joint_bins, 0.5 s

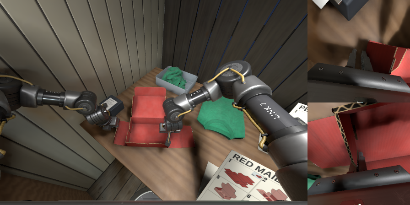R joints 88 6 -125 107 -60 -29 9, 477 -85 21, 32 0 -95, 0 100 0, 2. L joints 88 38 -122 112 -48 -26 -25, 502 243 35, 29 -10 -95, -5 -99 9, 16. Torso joints 848. Base. Head 0 48. Camera 128 2 663, 67 0 -74, 0 -100 0

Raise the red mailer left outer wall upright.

128 128 128 128 128 129 128 1 126 152 143 133 167 167 116 46 127 128 128 128 128 128
